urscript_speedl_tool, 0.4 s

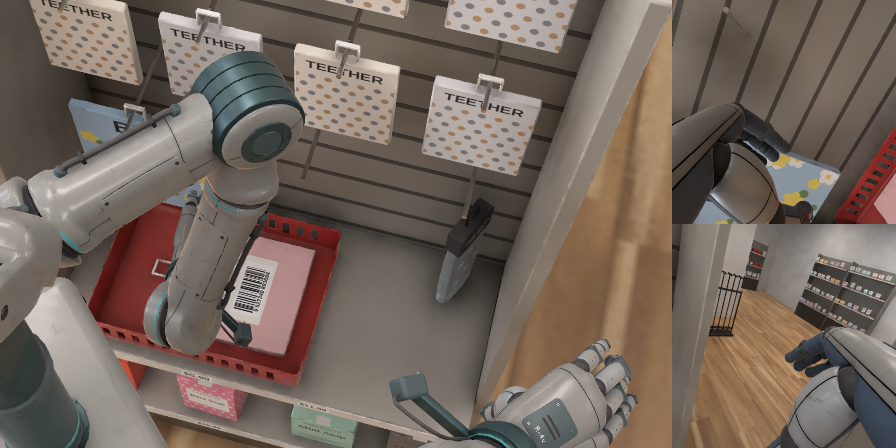R 217 955 334, 15 87 47, 86 -35 37, 93, tips 15 -10 122, 21 103 119, 4 105 123, -13 105 119, -28 102 98. L -139 1359 682, -26 84 48, -43 35 -83, 54, tips 15 -13 122, 21 -82 123, 4 -82 123, -12 -83 119, -28 -85 106. Camera 1664, 2 89 46, 100 -3 0

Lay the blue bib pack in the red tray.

speedl(in_tool([0.000, 0.000, 0.000, 0.00, 0.00, 0.00]), a=5) # right
rq_move(0) # right
set_thumb([0.000, 0.000, 0.000]) # right
set_index([0.000, 0.000, 0.000]) # right
set_middle([0.000, 0.000, 0.000]) # right
set_ring([0.000, 0.000, 0.000]) # right
set_little([0.000, 0.000, 0.000]) # right
speedl(in_tool([-0.036, -0.082, -0.127, -0.05, -0.58, 0.17]), a=5) # left
rq_move(97) # left
set_thumb([0.000, 0.003, 0.000]) # left
set_index([0.000, -0.004, 0.000]) # left
set_middle([0.000, -0.004, 0.000]) # left
set_ring([0.000, -0.003, 0.000]) # left
set_little([0.000, -0.003, 0.000]) # left
